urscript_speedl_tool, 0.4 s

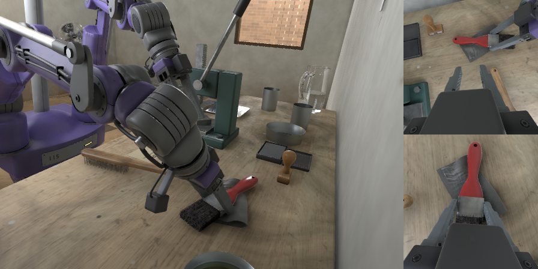R 50 304 408, 39 82 42, 74 0 -68, 50. L -4 180 546, 47 82 -32, -57 0 -82, 34. Camera 325, 3 38 93, 100 -7 0

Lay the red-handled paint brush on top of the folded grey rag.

speedl(in_tool([0.000, -0.001, 0.001, -0.02, -0.01, -0.01]), a=5) # right
rq_move(45) # right
speedl(in_tool([0.000, 0.000, 0.000, 0.00, 0.00, 0.00]), a=5) # left
rq_move(147) # left
